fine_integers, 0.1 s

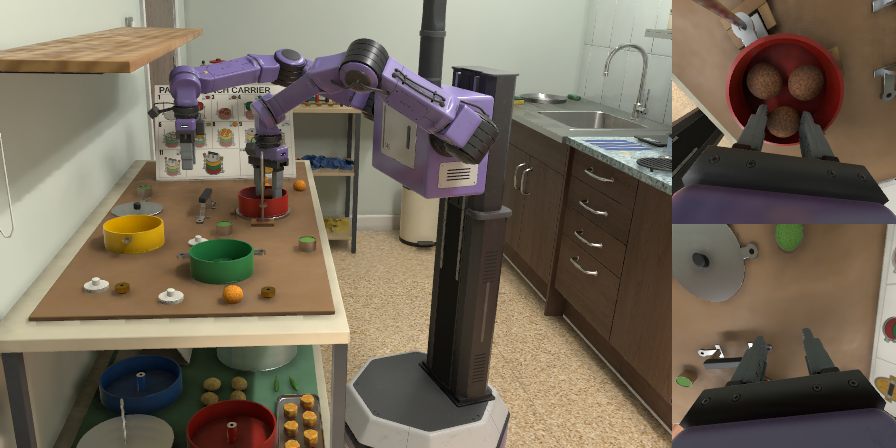R 630 -247 112, 0 0 -100, -26 -97 0, 50. L 450 -90 59, 0 0 -100, 60 -80 0, 45. Base. Camera 857 1475 536, -34 -88 -33, -94 35 2
62989,-24699,11191,31133,-4059,24,5014,45002,-9040,5903,-29781,-9869,-44,4527,0,0,0

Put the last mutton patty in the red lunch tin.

62972,-24699,11197,31134,-4061,24,5014,45035,-9009,3793,-29819,-9953,-75,4447,1,0,0
